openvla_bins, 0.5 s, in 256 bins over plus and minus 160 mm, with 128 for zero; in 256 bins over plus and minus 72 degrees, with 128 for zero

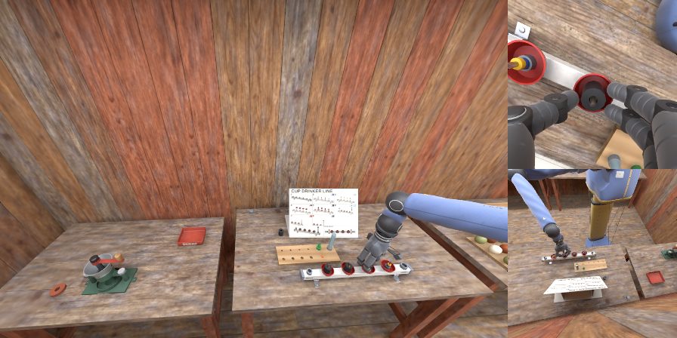R 549 447 804, 2 88 48, -91 21 -35, 33, tips 0 -29 177, 15 28 178, -15 27 178. Base. Camera 887, -1 -87 -50

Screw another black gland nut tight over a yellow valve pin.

129 130 126 128 133 131 34 128 134 128 128 123 128 128 124 128 128 128 128
